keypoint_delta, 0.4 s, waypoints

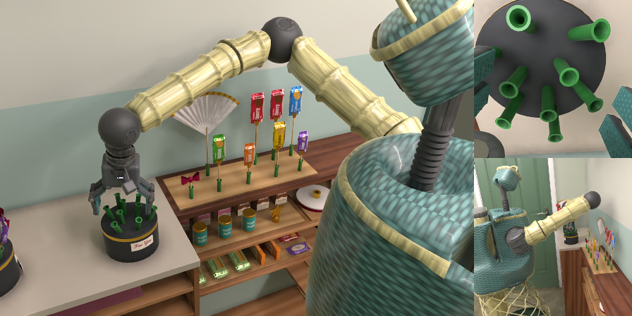R -250 696 841, -9 99 9, -99 -7 -15, 106. Camera 815, 2 54 84, 100 -4 0

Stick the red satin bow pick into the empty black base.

R505468496502498498502501502
